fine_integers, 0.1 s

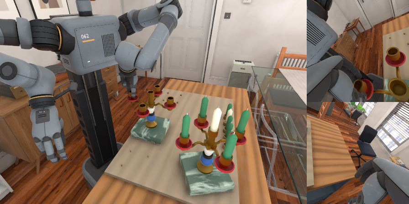R 417 -367 180, 0 1 -100, 88 -47 -1, 49, tips 16 14 123, 27 80 125, 6 80 124, -13 40 67. L 362 -21 218, 1 0 -100, 85 -53 1, 33, tips 17 -22 123, 26 -71 124, 6 -72 125, -13 -40 66. Base. Camera 869 -441 567, -57 63 -53, 75 67 -1
41721,-36662,17994,-26860,-16117,-19,4930,1643,1379,12323,2653,7965,12474,560,7954,12449,-1311,4035,6688,36221,-2123,21779,27415,15191,192,3282,1676,-2186,12301,2571,-7083,12420,560,-7153,12465,-1311,-4007,6559,0,0,0

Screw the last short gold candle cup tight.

41702,-36649,17992,-26864,-16115,-9,4947,1654,1387,12325,2649,7970,12471,560,7950,12453,-1328,4033,6698,36108,-2074,21767,23181,21052,47,3275,1690,-2188,12304,2529,-7044,12434,560,-7161,12461,-1344,-4008,6568,1,0,-2
